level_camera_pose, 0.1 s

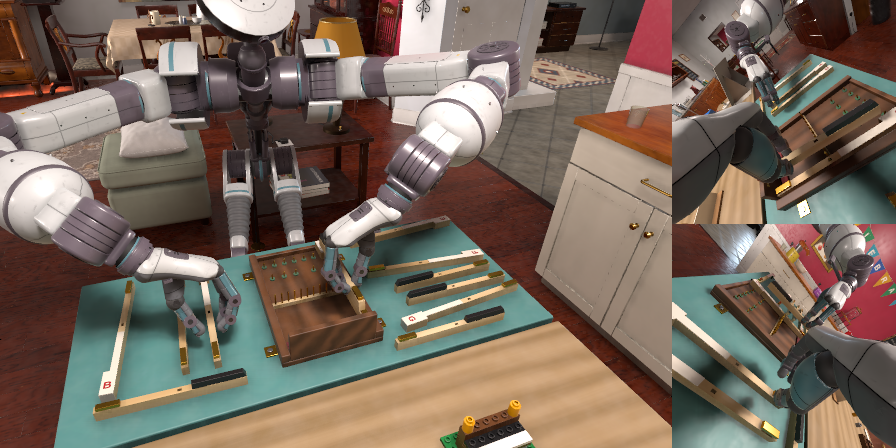R -221 586 585, 22 95 -22, 92 -13 36, 20, tips 21 37 154, 30 78 155, 6 78 155. L 32 550 666, 0 99 -11, 94 3 33, 7, tips 21 -44 155, 30 -71 157, 5 -72 155. Base. Camera 651, 1 54 84, 100 -1 0
R445646396522595478592487536020t500500500i500500500m500500500 L508638417500599489594503533007t500500500i500500500m500500500 B500500500

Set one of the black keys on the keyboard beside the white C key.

R445647396522595478592487536020 L508638417500599488594504533000t501479493i499515495m501507497
